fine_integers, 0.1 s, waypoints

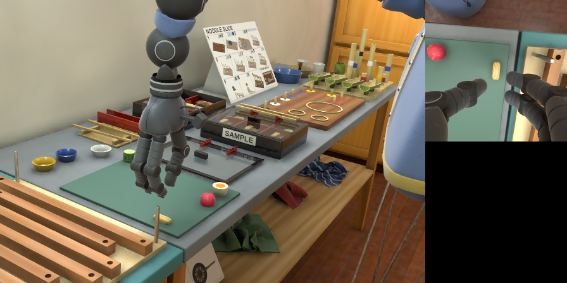R 569 273 99, -1 -1 -100, 18 98 -1, 25, tips 0 -25 177, 15 23 178, -15 23 179. Camera 196 1080 520, 30 -89 -35, -93 -35 8
56888,27285,9878,-2806,-31238,227,2546,0,-2459,17698,1517,2327,17802,-1517,2348,17857

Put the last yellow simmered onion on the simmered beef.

56924,27465,7484,-2587,-31280,33,2516,0,-2471,17697,1517,2308,17795,-1517,2355,17851
